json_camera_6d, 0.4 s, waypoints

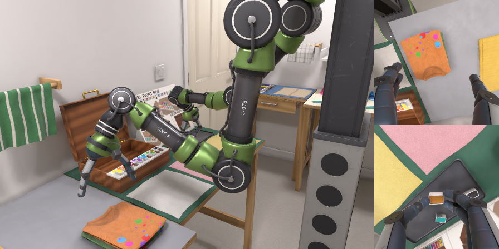R 22 56 1539, 2 94 34, -94 13 -31, 24, tips 0 -21 145, 12 21 147, -12 20 147. L -224 165 821, 2 94 34, -80 22 -56, 126, tips 0 75 145, 12 -74 147, -12 -74 147. Base. Camera 640, -2 -94 -34
{"right": {"position": [0.022, 0.056, 1.539], "rotation": [0.334, 0.317, -0.888, -0.943, 0.131, -0.307], "gripper": 0.024, "thumb": [0.000, -0.021, 0.145], "index": [0.012, 0.021, 0.147], "middle": [-0.012, 0.020, 0.147]}, "left": {"position": [-0.224, 0.165, 0.821], "rotation": [0.600, 0.264, -0.755, -0.800, 0.222, -0.558], "gripper": 0.126, "thumb": [0.000, 0.075, 0.145], "index": [0.012, -0.074, 0.147], "middle": [-0.012, -0.074, 0.147]}, "base": [0.000, 0.000, 0.000]}

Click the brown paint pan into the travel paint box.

{"right": {"position": [-0.014, 0.046, 1.484], "rotation": [0.745, 0.213, -0.632, -0.667, 0.268, -0.695], "gripper": 0.009, "thumb": [0.000, -0.006, 0.139], "index": [0.012, 0.008, 0.142], "middle": [-0.012, 0.007, 0.142]}, "left": {"position": [-0.224, 0.165, 0.821], "rotation": [0.600, 0.264, -0.755, -0.800, 0.222, -0.558], "gripper": 0.126, "thumb": [0.000, 0.075, 0.145], "index": [0.012, -0.074, 0.147], "middle": [-0.012, -0.074, 0.147]}, "base": [0.000, 0.000, 0.000]}
